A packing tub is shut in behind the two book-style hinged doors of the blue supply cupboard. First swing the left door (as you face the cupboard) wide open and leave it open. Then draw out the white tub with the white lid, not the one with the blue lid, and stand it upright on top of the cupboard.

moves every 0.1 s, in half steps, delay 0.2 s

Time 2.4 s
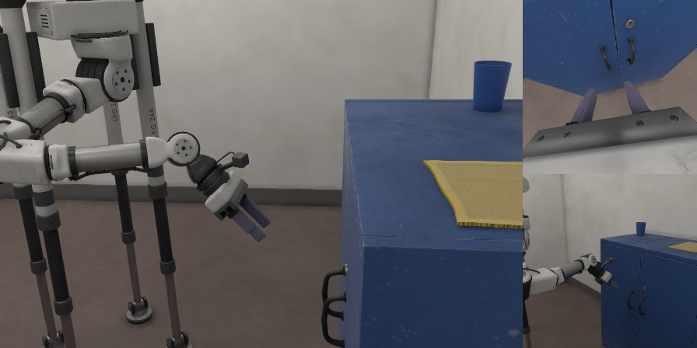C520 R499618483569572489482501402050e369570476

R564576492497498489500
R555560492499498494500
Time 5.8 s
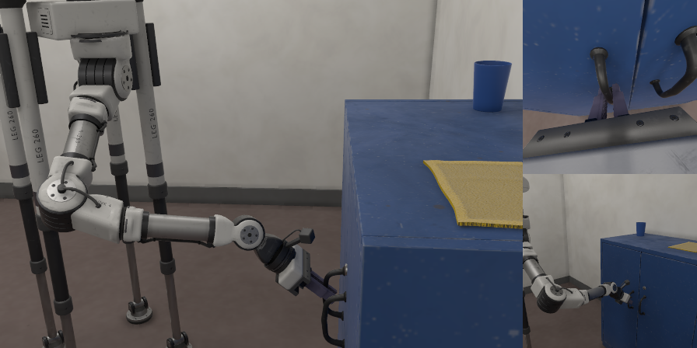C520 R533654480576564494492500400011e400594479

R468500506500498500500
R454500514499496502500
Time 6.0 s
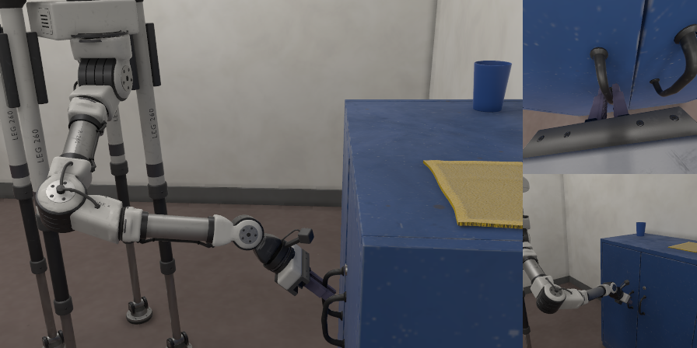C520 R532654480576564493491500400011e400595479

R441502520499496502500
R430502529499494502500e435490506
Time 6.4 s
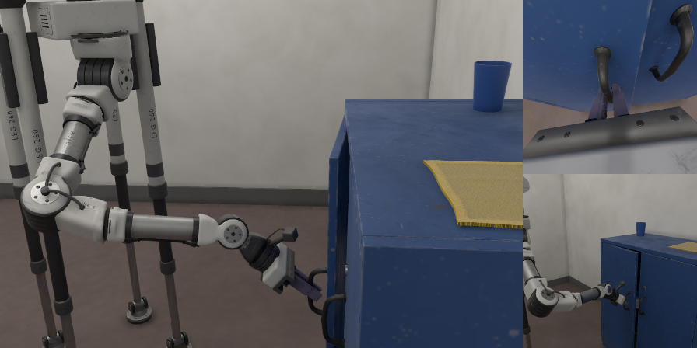C520 R523654483577564495492501400011e392595480

R422502550496490502500
R425502557496488502500
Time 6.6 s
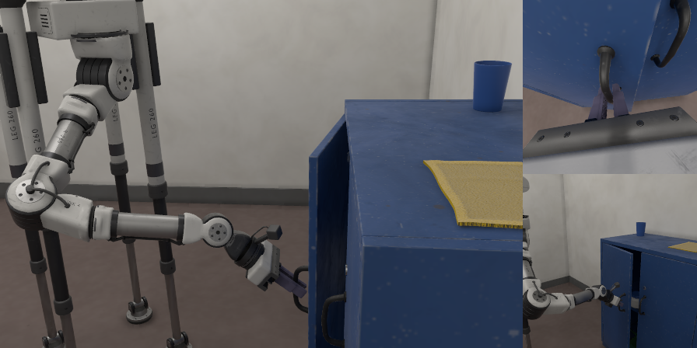C520 R516653487577563496494502400011e384595482

R428504563497488505500e434504534
R435504566497490505500e439514542
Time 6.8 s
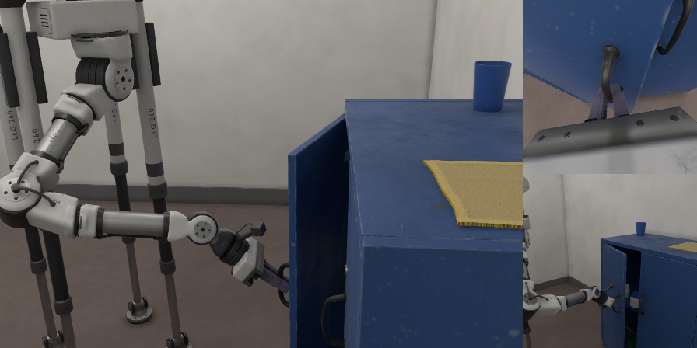C520 R508653492578563498497502400012e376594484

R443504566497490505500e444520548
R454504563496488502500e455516542
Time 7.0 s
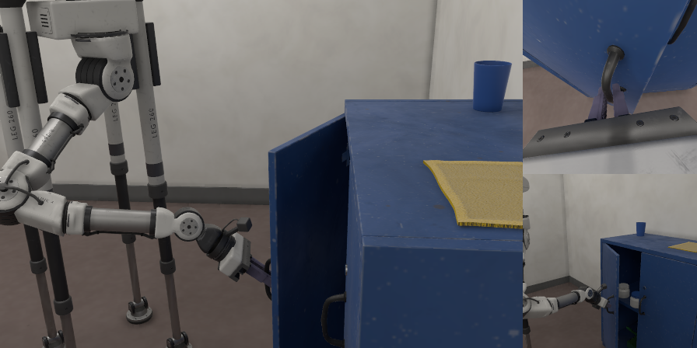C520 R500653498577563500499502400012e369595488

R462504557496488502500e468506529
R473504547e478502520
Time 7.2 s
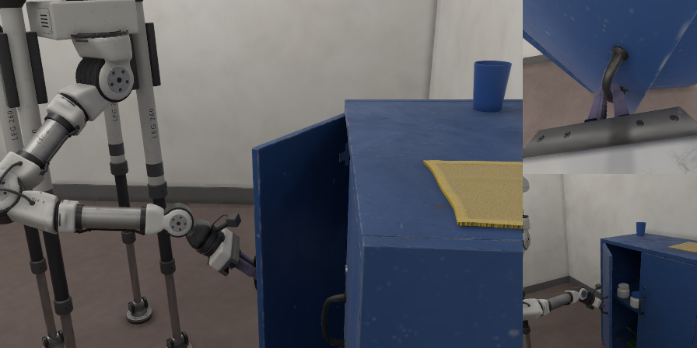C520 R495653504577563502501502400012e362597493

R482504536496492502500e487506518
R491504525
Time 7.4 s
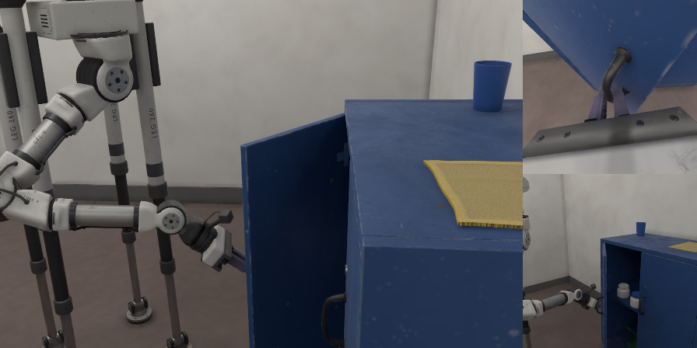C520 R491653509577563504504502400012e358597497

hold
hold
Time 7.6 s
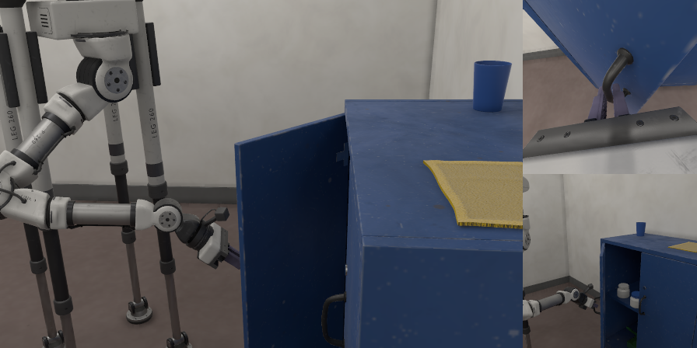C520 R489653512578563505505502400012e355598499

hold
R500500500500500500500
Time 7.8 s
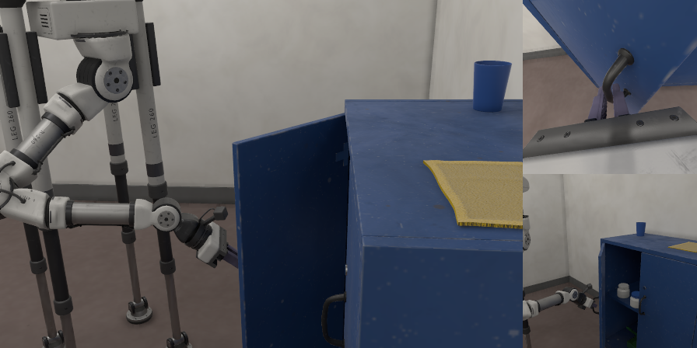C520 R488653513578563506506502400012e355598500

hold
hold
hold
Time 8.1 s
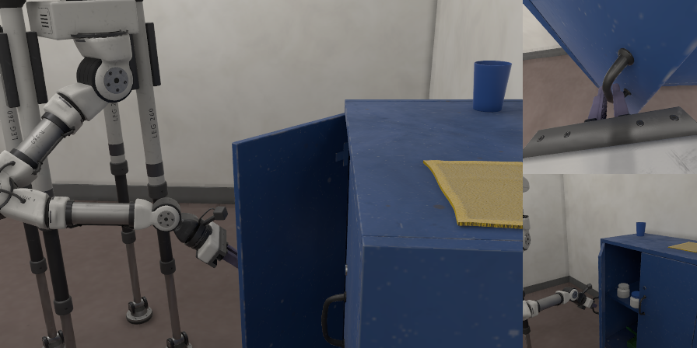C520 R488653513578563506506502400012e354598500

hold
R500500500500500500524
hold
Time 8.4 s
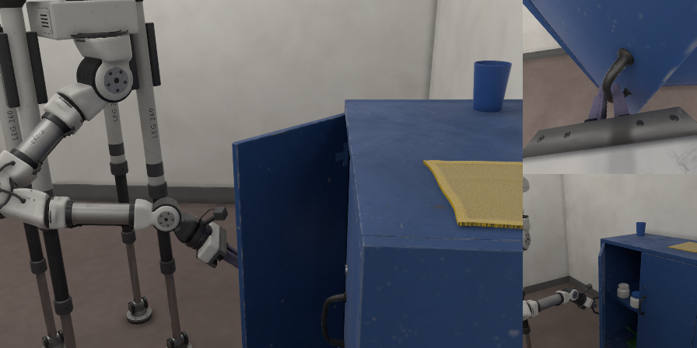C520 R488653513578563506506502400012e355598500

hold
hold
hold
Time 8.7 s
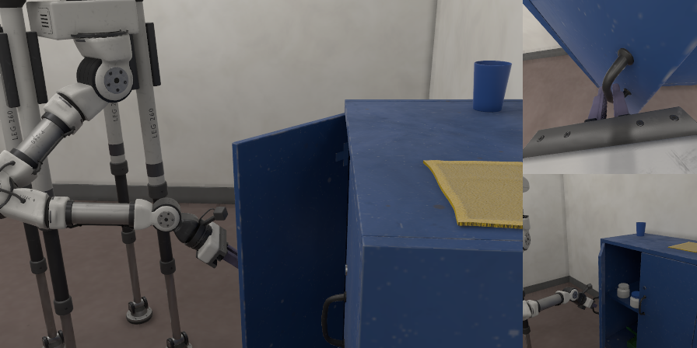C520 R488653513578563506506502400016e355598500

hold
R496496500497500501500
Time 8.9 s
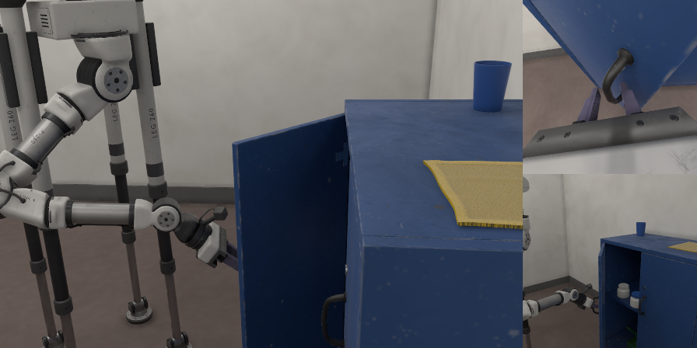C520 R488653513578563506506502400036e355598500

R483486497
R465472492499500494500
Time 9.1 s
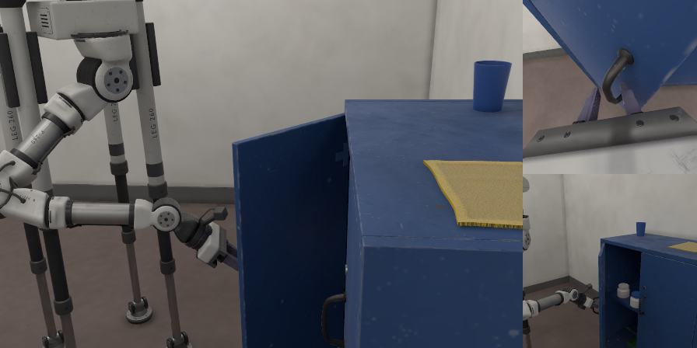C520 R488653513578563506506502400036e355598500

R448458482500500486500e434450527
R442452464500500474500
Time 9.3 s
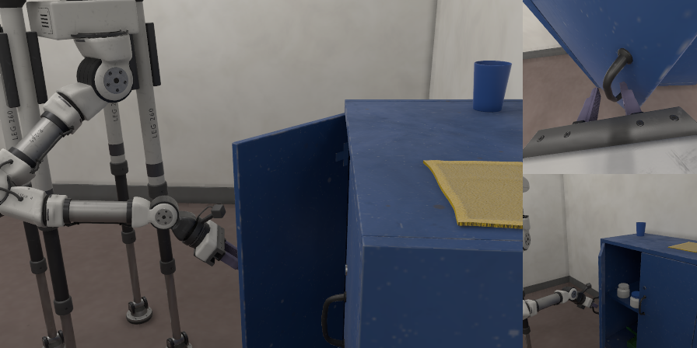C520 R486651512578563505506501400036e353597501

R450450441500498462500
R461450419499492460500
